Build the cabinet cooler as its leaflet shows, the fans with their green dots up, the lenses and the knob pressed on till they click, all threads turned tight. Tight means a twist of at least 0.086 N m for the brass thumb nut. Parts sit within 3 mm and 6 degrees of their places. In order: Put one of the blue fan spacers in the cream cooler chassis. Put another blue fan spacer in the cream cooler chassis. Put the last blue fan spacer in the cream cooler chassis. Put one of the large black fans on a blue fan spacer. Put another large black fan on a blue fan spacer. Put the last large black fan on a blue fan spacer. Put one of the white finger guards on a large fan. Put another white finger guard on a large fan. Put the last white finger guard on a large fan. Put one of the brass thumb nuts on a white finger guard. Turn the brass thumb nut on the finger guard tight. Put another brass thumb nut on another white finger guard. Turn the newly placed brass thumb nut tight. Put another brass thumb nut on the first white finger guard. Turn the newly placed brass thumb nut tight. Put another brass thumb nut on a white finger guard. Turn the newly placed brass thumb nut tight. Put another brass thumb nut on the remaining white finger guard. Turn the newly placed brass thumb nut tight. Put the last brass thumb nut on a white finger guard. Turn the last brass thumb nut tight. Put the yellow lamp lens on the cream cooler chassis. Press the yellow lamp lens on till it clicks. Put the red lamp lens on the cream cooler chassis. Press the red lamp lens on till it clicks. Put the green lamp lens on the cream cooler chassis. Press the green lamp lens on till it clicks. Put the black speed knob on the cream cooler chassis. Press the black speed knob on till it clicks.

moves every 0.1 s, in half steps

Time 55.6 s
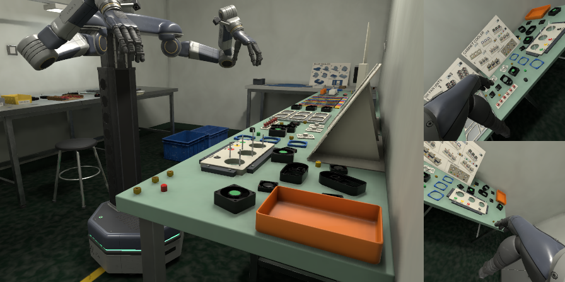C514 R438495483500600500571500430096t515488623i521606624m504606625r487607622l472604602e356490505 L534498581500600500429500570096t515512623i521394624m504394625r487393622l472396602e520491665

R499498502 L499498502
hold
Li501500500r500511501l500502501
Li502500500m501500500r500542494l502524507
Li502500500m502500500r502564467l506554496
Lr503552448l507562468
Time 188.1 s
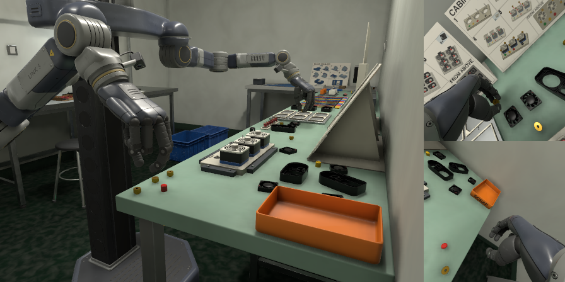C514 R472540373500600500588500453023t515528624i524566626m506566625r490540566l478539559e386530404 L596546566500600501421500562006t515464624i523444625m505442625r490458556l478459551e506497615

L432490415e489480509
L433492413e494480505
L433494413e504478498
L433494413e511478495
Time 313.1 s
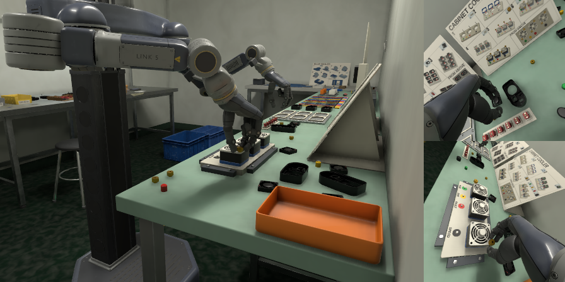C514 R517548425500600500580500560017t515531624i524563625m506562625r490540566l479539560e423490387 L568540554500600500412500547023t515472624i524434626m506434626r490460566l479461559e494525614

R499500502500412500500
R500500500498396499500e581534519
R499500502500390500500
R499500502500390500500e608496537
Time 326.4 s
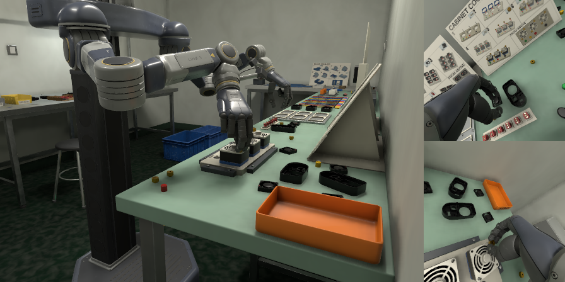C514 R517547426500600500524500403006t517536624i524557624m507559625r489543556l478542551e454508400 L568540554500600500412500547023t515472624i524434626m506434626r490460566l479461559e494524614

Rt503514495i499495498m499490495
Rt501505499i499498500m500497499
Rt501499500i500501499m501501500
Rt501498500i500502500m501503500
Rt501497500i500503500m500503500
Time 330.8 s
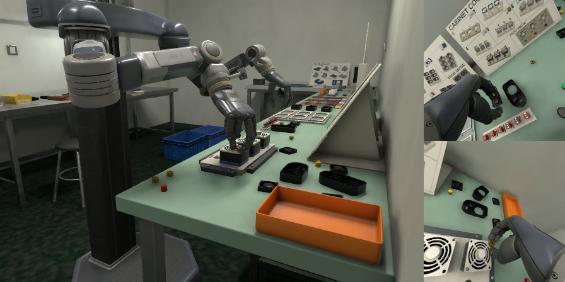C514 R517547426500600500565500424013t509533623i525559624m507563626r490541558l478541553e442506393 L568540554500600500412500547023t515472624i524434626m506434626r490460566l479461559e494524614

R497500498502408501500e406500470
R497498498501402498500e409486474
R497498498501410498500e427480482
R498498499501442498500
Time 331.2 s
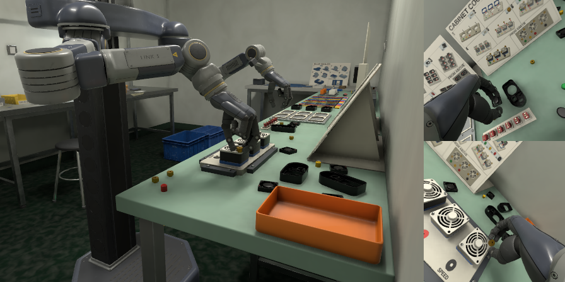C514 R517548426499600499599501483013t509533623i525559624m507563626r490541558l478541553e425503388 L568540554500600500412500547023t515472624i524434626m506434626r490460566l479461559e494524614

hold
hold
R497498501t506502501i499499501m500495499r500499508l501498507
Rt506503501i499498501m500494499
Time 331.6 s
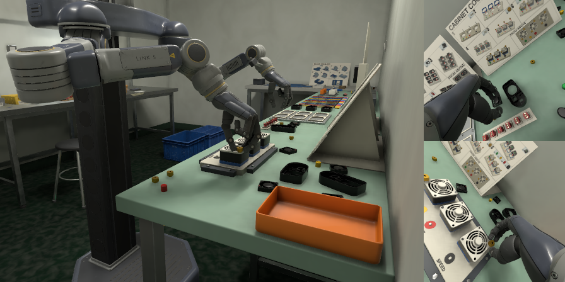C514 R517547426500600500600500492012t510533623i525559625m507563626r490540560l478540554e423503388 L568540554500600500412500547023t515472624i524434626m506434626r490460566l479461559e494524614

Rt505504501i499497501m500494500
Rt503503499i499499499m499499499l500500501
Rt503511496i499495498m499496498r500501498l500500498
Rt503518493i498492496m499493496r500500497l501500497
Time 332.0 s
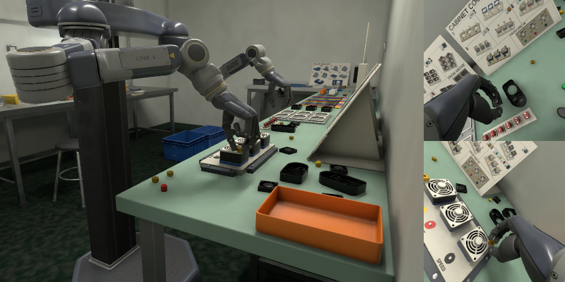C514 R517547426500600500600500492008t513535624i524559625m506559625r490540565l479539559e423503388 L568540554500600500412500547023t515472624i524434626m506434626r490460566l479461559e494524614

R497500501500504500500t503519493i498491496r500500497
R499500502500536500500t503519493i498490496m500493496r500500497l501501497e524510504
R499498502500572500500t504519493i498488496m500493497r500500497
R501498503500594500500r500500497l500500498
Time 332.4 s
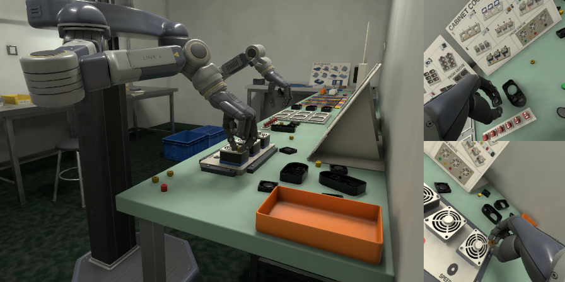C514 R517548426500600501590501457004t510538623i524557625m506557624r490540561l479540555e428505389 L568540554500600500412500547023t515472624i524434626m506434626r490460566l479461559e494524614

R501498503500606500500r500500497l500500498
R499498502498582499500t508518493i498491496l500500498e581498526
R498498499497536501500t509517494i498493498m499491496r500501497l500501498
Rt510513496i498497499m500491496l500501498
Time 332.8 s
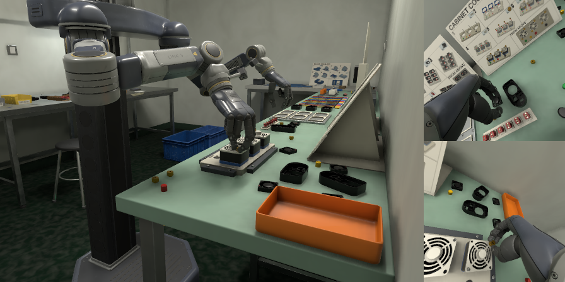C514 R517548426500600500562500422003t507539622i524554624m506559625r490540559l479540553e443505393 L569540554500600500412500547023t515472624i524434626m506434626r490460566l479461559e494524614

R497498498500502500500t511514496i498496499
Ri498495498r500501499l500501499
Rt511513496m499491496
Rt505506498i499498499m499496498
Rt500500499i500501500m499500500r500499500l500499500
Rt500499500i500502500m500502500
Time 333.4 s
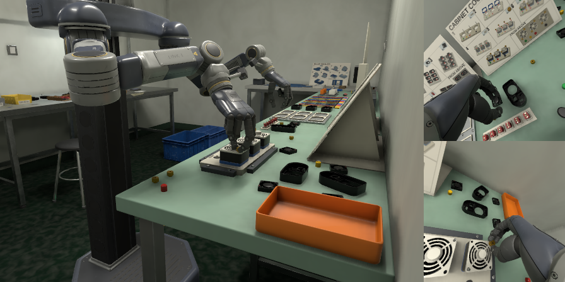C514 R517547426500600500562500421005t507538622i524555625m506560625r490541557l478541552e443505393 L568540554500600500412500547023t515472624i524434626m506434626r490460566l479461559e494524614

Rt500497500i500503500m501503500
Rt501497500i500504500m501504500
Rt501497500i500503500m500503500
Rm499500500
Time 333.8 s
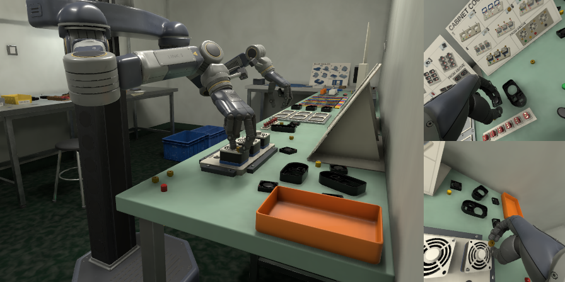C514 R517547426500600500561500421013t507534622i524560625m507564625r491540557l478540552e443505393 L568540554500600500412500547023t515472624i524434626m506434626r490460566l479461559e494524614

Ri500502500m500499500r500500501l500500501
R496488499500498500500t504495501i500504500m500501500r500500503l500500503 L500500483500498500500
R495470497500496500500t505495501i500505500m500502500r500499504l501499503 L500504454500494500500
R482462480500494500500t506495502r499501505l501499506 L501508428500492500500e546494475
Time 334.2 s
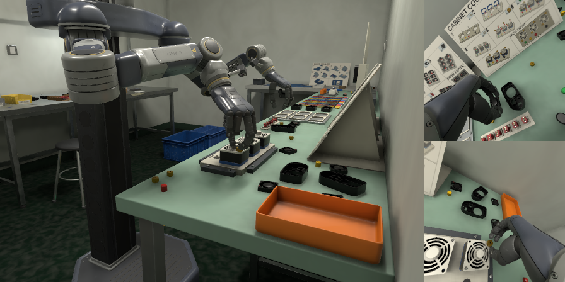C514 R517544426500600500563500422019t511530623i524564625m506565625r491540560l478540554e443504393 L569541550500600500411500545023t515472624i524434626m506434626r490460566l479461559e497524612

R462468457500490500500m500501500r500500505l501499504 L502510412500492500500e557492466
R445480439500486500500i499501501l500500504 L502510405500490500500e564494456
R436488427500484500500t501500500r500500502l500500502 L500510403501490498500e565494447
R434492423501484498500t501500500r500500502 L502510405501490498500e563494443
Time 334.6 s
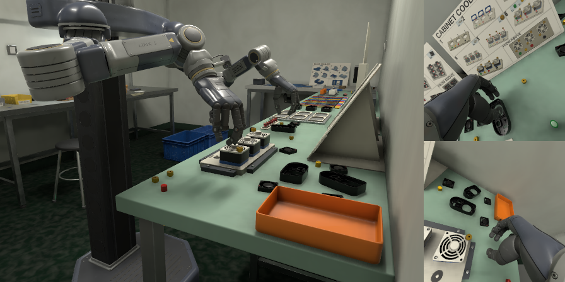C514 R506539413500600500570500428023t514528625i524566626m506566625r490540565l479539559e424503388 L570543529500600500408500539023t515472624i524434626m506434626r490460566l479461559e510523603

R434496423501482498500 L504512406498490499500e559496434
R434498423500482500500 L503520417498490499500e547500438
R432496422500484500500 L501526435500492500500
R431494424500484500500 L500522461500494500500
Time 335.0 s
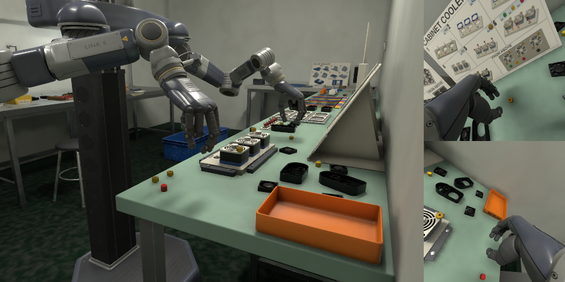C514 R492539396500600500579500438023t515528625i523566626m506566625r490540566l479539559e396505390 L571548511500600500405500532023t515472624i524434626m506434626r490460566l479461559e521522590

R432496425500484500500 L498514484
R434496426500484500500e422506534 L498506499
R434496426499484502500e433500532
R445502439499486502500
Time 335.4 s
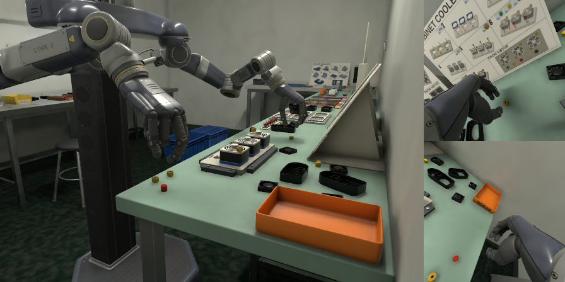C514 R477538379500600500586500448023t515528625i523566626m506566625r490540566l479539559e378507397 L570550509500600500405500531023t515472624i524434626m506434626r490460566l479461559e522524588

R463510458500488500500
R480510477
hold
L499500502
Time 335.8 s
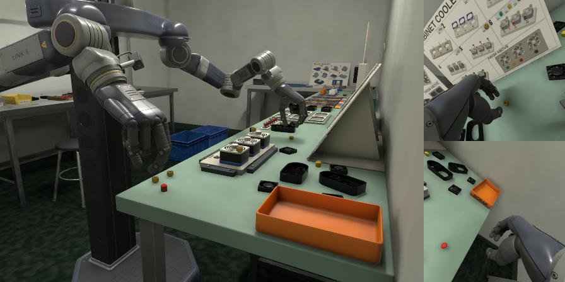C514 R472540373500600501588500453023t515528625i523566626m506566625r490540566l479539559e374510400 L571550509500600500405500531023t515472624i524434626m506434626r490460566l479461559e522524588

R499498502
hold
L499510497
L501530491
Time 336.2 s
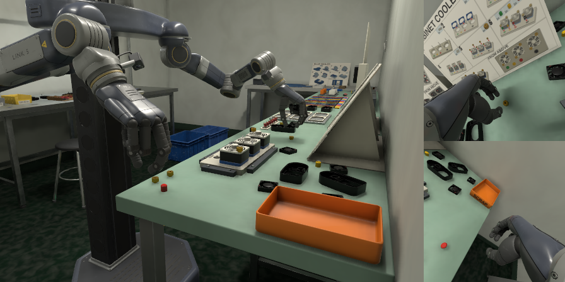C514 R472540373500600500588500453023t515528625i523566626m506566625r490540566l479539559e375509400 L571551508500600500405500531023t515472624i524434626m506434626r490460566l479461559e521524588

L501540491
L501540496
L498532499499500497500e492512502
L499524502
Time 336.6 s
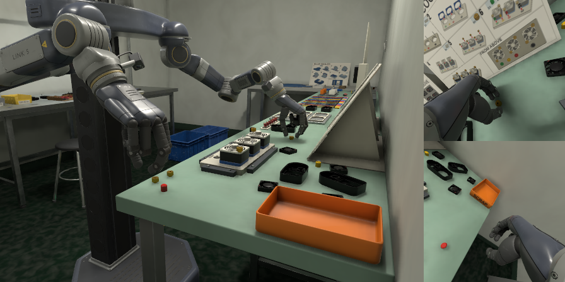C514 R472540373500600500588500453023t515528625i523566626m506566625r490540566l479539559e375509400 L571559507500600500405500531023t515472624i524434626m506434626r490460566l479461559e520528587

L499514502
hold
hold
Lt500495500i500506499m500506499
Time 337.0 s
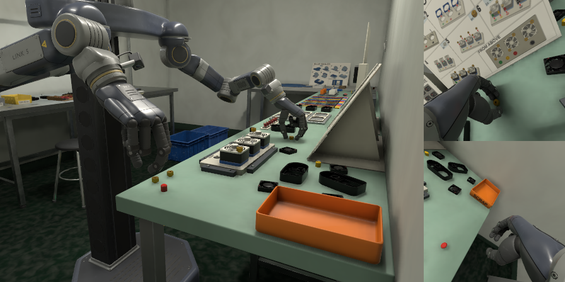C514 R472540373500600500588500453023t515528625i523566626m506566625r490540566l479539559e375509400 L571561507501600500405501531023t515472624i524434626m506434626r490460566l479461559e519529587

Li500506500
Li500506500
Lt500494500i500505500m500504500
Lt500495500i500504500m500504501
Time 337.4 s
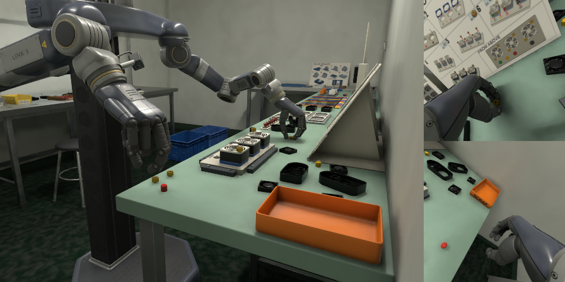C514 R472540373500600500588500453023t515528625i523566626m506566625r490540566l479539559e375509400 L571561507501600500405501531013t515469625i524442626m506441625r490460566l479461559e519529587

Lt500494500
Lt500493498i500503499m500501499
Lt501488496i499505498m500503497r500499498l500500498
Lt501486495i499506498m500505497r500500497
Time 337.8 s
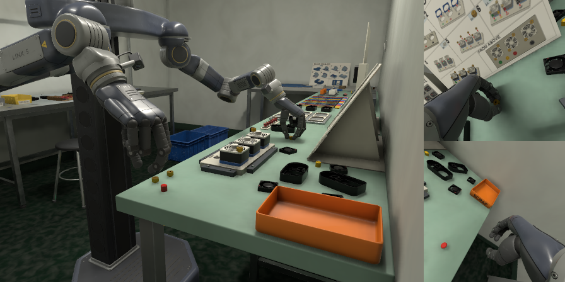C514 R472540373500600500588500453023t515528625i523566626m506566625r490540566l479539559e375510400 L571561507501600500405500531007t515466624i524444625m506442624r490460565l479461559e519529587

Lt501488496l501500497
Lt501487496i499507498m500506498r500500497
Lr500500497l501499498
Lt501487496i498507497l500500498
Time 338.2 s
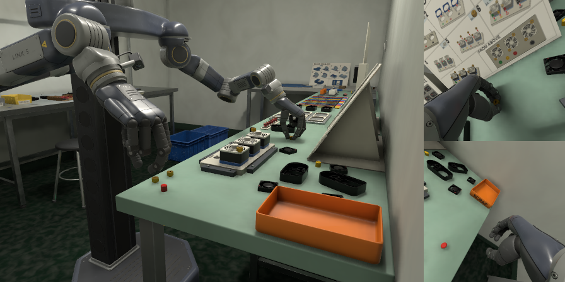C514 R472540373500600500588500453023t515528625i523566626m506566625r490540566l479539559e375509400 L571561507501600500405501531006t515465624i524445625m506443625r490460562l479460556e519529587

L499494502r500500497l500500498
L499470502l500500498
L497444501500500500500
L492428494r500499497l500499498e527462489
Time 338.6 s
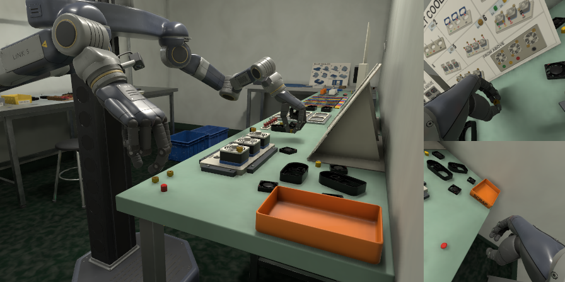C514 R472540373500600500588500453023t515528625i523566626m506566625r490540566l479539559e375509400 L571553507501600500405501531006t515465624i524444625m506443625r490460559l479460554e521526587

L484424482e532458481
L468436461e535466463
L452454443r500499499l500499499e535472449
L442474429e534478436
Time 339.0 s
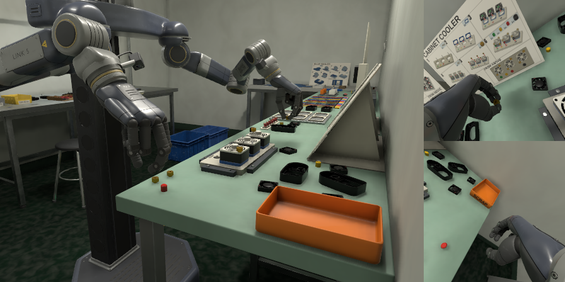C514 R472540373500600500588500453023t515528625i523566626m506566625r490540566l479539559e375509400 L563541496501600500405501531006t515465624i524444625m506443625r490459557l478459552e528519580

L437490421e529486425
L436498420r499499499l500500499e523492419
L436500420e518490416
L436500420
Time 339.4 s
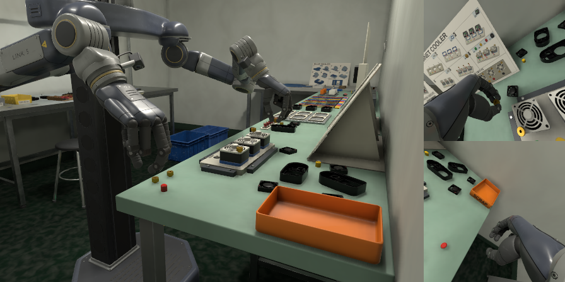C514 R472540372500600500588500453023t515528625i523566626m506566625r490540566l479539559e375509400 L549540478501600500405501531006t515465624i524444625m506443625r490458556l478458551e534516562

L438504424
L446514437
L458522452
L476518474e496502473
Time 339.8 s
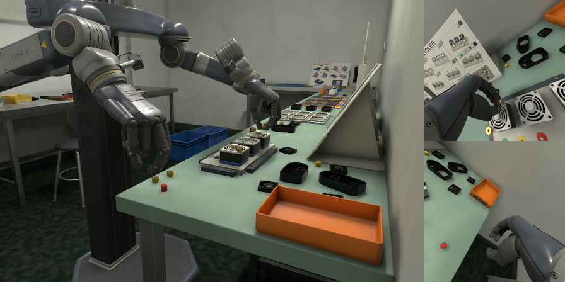C514 R472540372500600500588500453023t515528625i523566626m506566625r490540566l479539559e375509400 L539543466501600500405500531006t515465624i524444625m506443625r490458556l478458551e533516546

L493512493
L499506502
hold
hold
L499500502
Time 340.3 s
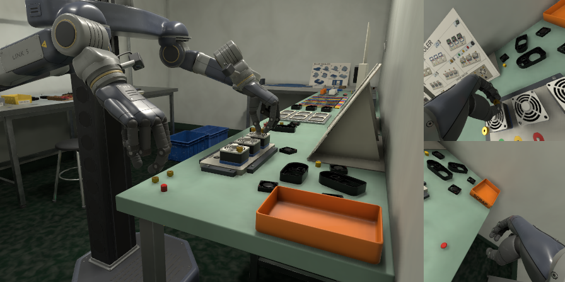C514 R472540372500600500588500453023t515528625i523566626m506566625r490540566l479539559e375509400 L538545464500600500405500531006t515465624i524444625m506443625r490458556l478458551e533516545

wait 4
L499498504
hold
hold
hold
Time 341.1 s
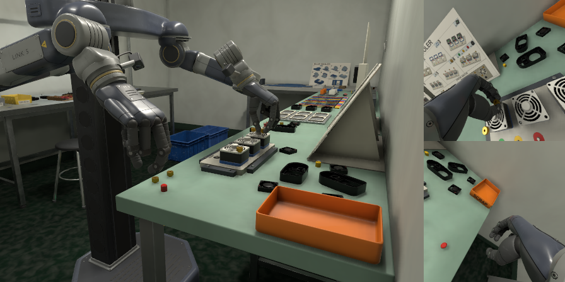C514 R472540372500600500588500453023t515528625i523566626m506566625r490540566l479539559e375509400 L538545465500600500405500531006t515465624i524444625m506443625r490458556l478458551e533517545

L501504503
L501508503
L501508503
L499508502
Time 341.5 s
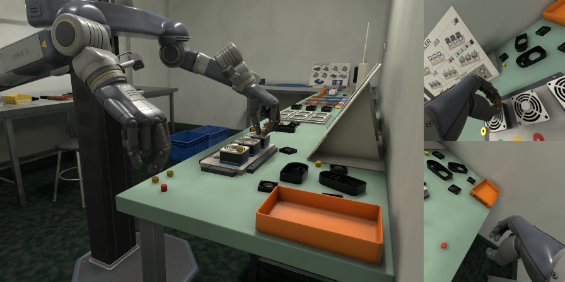C514 R472540372500600500588500453023t515528625i523566626m506566625r490540566l479539559e375509400 L538547465500600500405500531006t515465624i524444625m506443625r490458556l478458551e533517546

hold
hold
hold
L499500504499544502500
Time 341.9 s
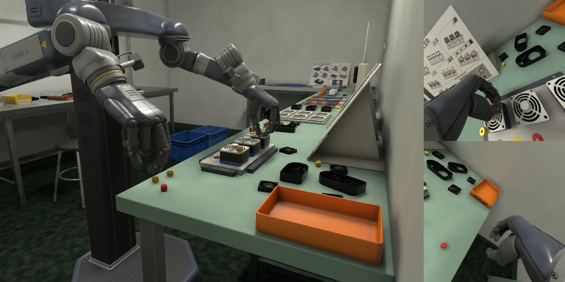C514 R472540372500600500588500453023t515528625i523566626m506566625r490540566l479539559e375509400 L538547464500600500406500535006t515465624i524444625m506443625r490458556l478458551e533518546

L499500504499586502500e503504584
L499500504500600500500
L499500504500602500500
L499500504499598502500e500482553
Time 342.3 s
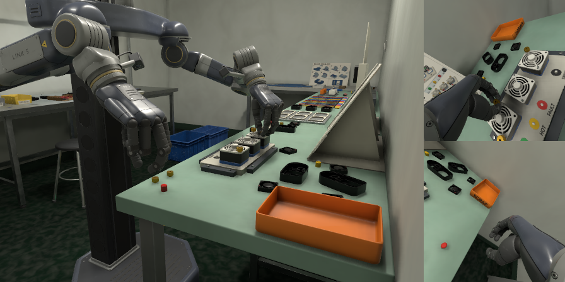C514 R472540373500600500588500453023t515528625i523566626m506566625r490540566l479539559e375509400 L538547465500600501456499590006t516464624i524444625m506443625r490458556l478458551e533518562

L498500503497594501500t500488496r500499500e512448539
L501500503498592499500e513454513
L501498503500590500500
L501500503499592502500
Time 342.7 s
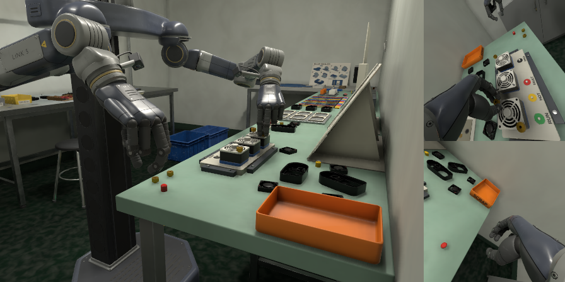C514 R472540372500600500588500453023t515528625i523566626m506566625r490540566l479539559e374509400 L538547465501600501524499597006t516465624i524444625m506443625r490457556l478458551e535511565

L501500503499596502500
L499500502500600500500e509484419
L500500500500602500500
L500498500500602500500
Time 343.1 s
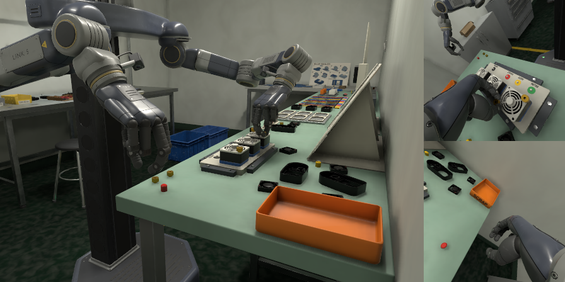C514 R472540373500600500588500453023t515528625i523566626m506566625r490540566l479539559e375510400 L538547465500600500579500562006t516465624i524444625m506443625r490457556l478458551e536509549

L499500502500602500500e490460387
L499498502500590500500
L497498501501570498500
L497498501501556498500t499488496
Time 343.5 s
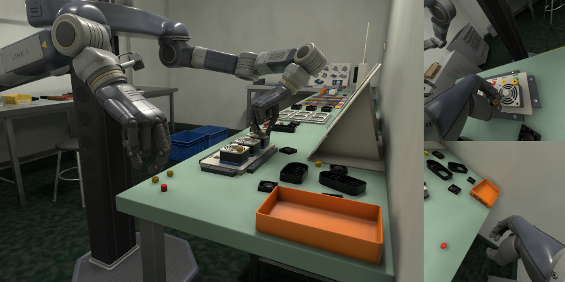C514 R472540372500600500588500453023t515528625i523566626m506566625r490540566l479539559e375509400 L538547464499600500600501495006t516465624i524444625m506443625r490457556l478458551e533502529

L497498501501550498500e480466448
L499498502499540497500e488454461
L499498502499520497500
hold
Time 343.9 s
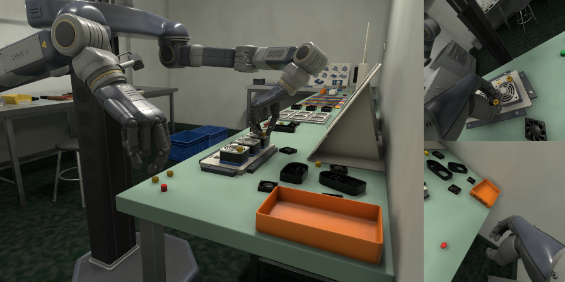C514 R472540372500600500588500453023t515528625i523566626m506566625r490540566l479539559e374510400 L538547464500600500596500472006t516465624i524444625m506444625r490457556l478458551e531495521

hold
Lt499493498i499504499m500503499
Lt500499500i500501500m500501500
L499498502500500500500t500501500i500499500m500499500
Lt500503500i500497500m500497500
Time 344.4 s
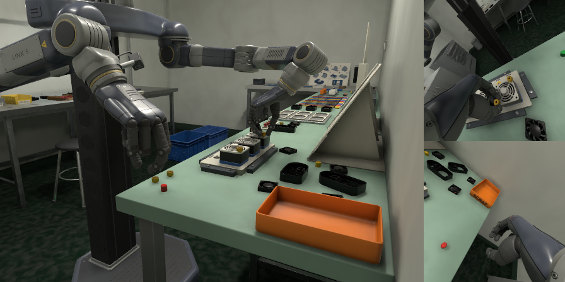C514 R472540372500600500588500453023t515528625i523566626m506566625r490540566l479539559e374510400 L538547464500600500596500472009t516467625i524443625m506442625r490457556l478458551e530495521

Lt500503500i500496500m500496500
hold
Lt500501500m500498500
Lt499500500i500498500m500499500r500502502l500501501
L498500503500480500500m500499500r500501504l501502506
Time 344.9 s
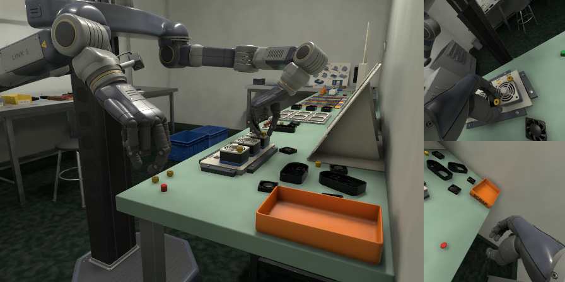C514 R472540372500600500588500453023t515528625i523566626m506566625r490540566l479539559e374510400 L538547464500600500596500472015t516469625i524439625m506439625r490458556l478459551e530495521

L499500504500436500500m500499500r500503505l500501504
L501500506500402500500m500499500r500501506l501501503e535524606
L501498506498390499500l500500502
L497496505497390501500r500499503e521516623
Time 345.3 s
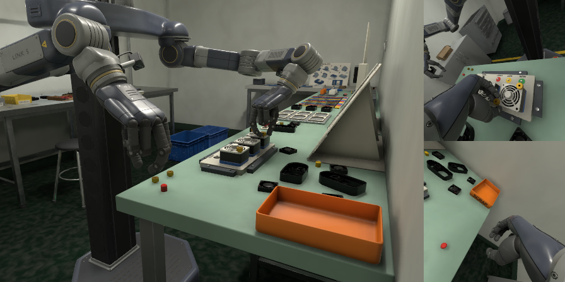C514 R472540373500600500588500453023t515528625i523566626m506566625r490540566l479539559e375509400 L539547464501600501594499535016t515469625i524438625m506438625r490460563l478460556e537500540

L496496502497390501500r500500502
L498498503499394502500r500500502l501500502
L498498503497400501500e498478585
L498498503497408501500e498448564
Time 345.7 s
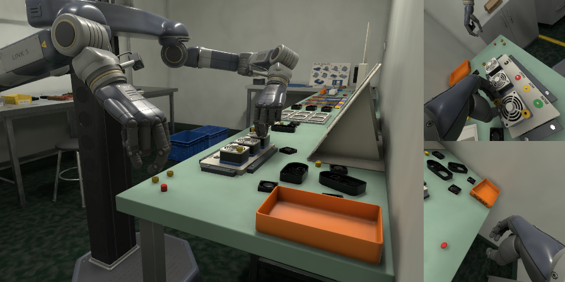C514 R472540373500600500588500453023t515528625i523566626m506566625r490540566l479539559e374510400 L538547465500600501540499592016t515469625i524438625m506438625r490460565l479460558e537498563

L498498503497420501500l500500501
L497500501498428499500
L497500501500432500500e498430503
L497498501499434502500e496424488
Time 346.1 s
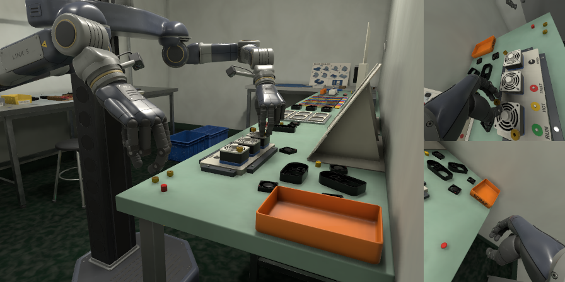C514 R472540373500600500588500453023t515528625i523566626m506566625r490540566l479539559e375509400 L538547465500600500484500599016t515469625i524438625m506438625r490460566l478460559e537485568

L496498502499434502500
L498500503500434500500
L499500502500428500500e502482451
L500498500500416500500
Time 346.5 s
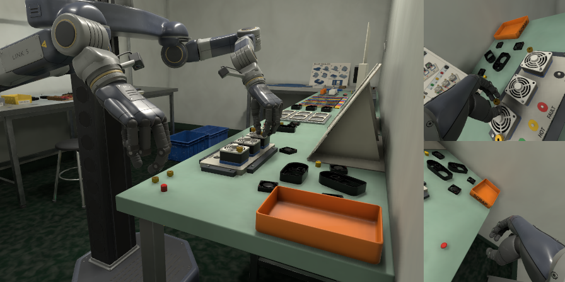C514 R472540373500600500588500453023t515528625i523566626m506566625r490540566l479539559e375509400 L538547465500600500437500578016t515469625i524438625m506438625r490460566l478460559e537476561

L500498500498406499500e500492415
L498498499498396499500
L500498500500390500500e488508390
L497500501502390501500
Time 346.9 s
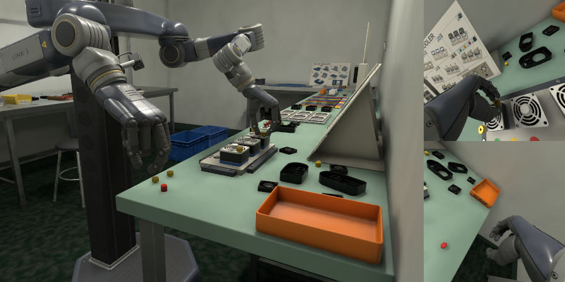C514 R472540372500600500588500453023t515528625i523566626m506566625r490540566l479539559e375509400 L538547464500600499401500512016t515469625i524438625m506438625r490460566l478460559e536476541

L496500502502400501500e477520405
L495500504502440501500
R499498504
hold
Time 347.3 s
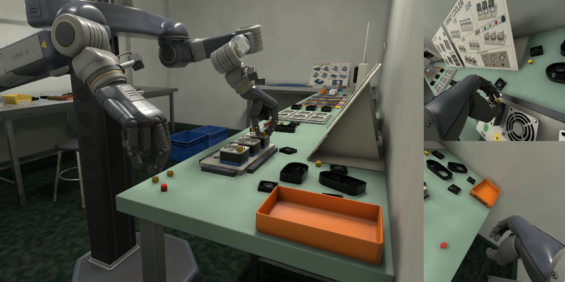C514 R472540372500600500588500453023t515528625i523566626m506566625r490540566l479539559e375509400 L538547464500600500406500466016t515469625i524438625m506437625r490460566l478460559e533479528

hold
hold
L498500503t500495500i500505500m500504500
Lt500494500m500505500
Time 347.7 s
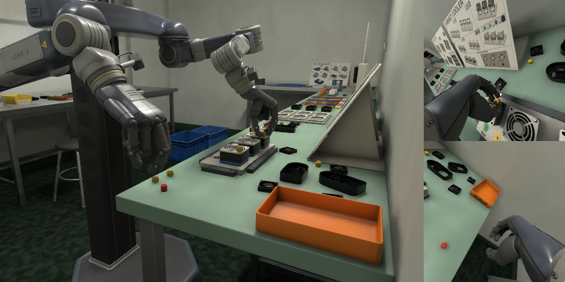C514 R472540373500600500588500453023t515528625i523566626m506566625r490540566l479539559e375509400 L538547464500600500406500466015t515468625i524438626m506438625r490460566l478460559e533479528

Li500505500
Lt500498499i499502499m500500499
Lt500493497i499504498m500502498r500500499l501500499
Lt501488495i498506497m500504497r500500497l501500497
L499498502500508500500t501487496i499507498m500505498
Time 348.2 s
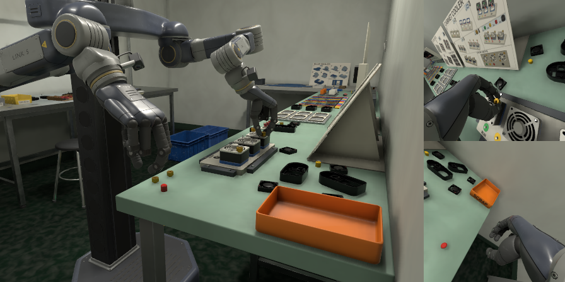C514 R472540373500600500588500453023t515528625i523566626m506566625r490540566l479539559e375509400 L538547464500600500406500466008t516464624i524441625m506441624r490460565l479460558e533479528

L501498503500546500500r500500497
L501498503498588499500m499505498r500500497l500500498e519482576
L501498503498606499500l500499498e519480597
L501498503500608500500t502488496i498506498r500500497l500499498e512486603
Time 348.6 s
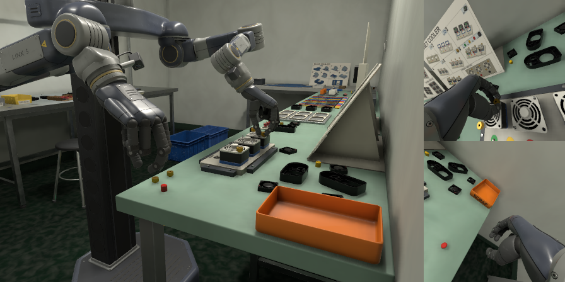C514 R472540373500600500588500453023t515528625i523566626m506566625r490540566l479539559e375509400 L538547465500600500402500521007t515463624i524442625m506441624r490460561l479460555e536475542

L501498503500606500500
L501498503499602502500r500499497l500499498e499496594
L501498503499588502500e494492569
L501498503497574501500
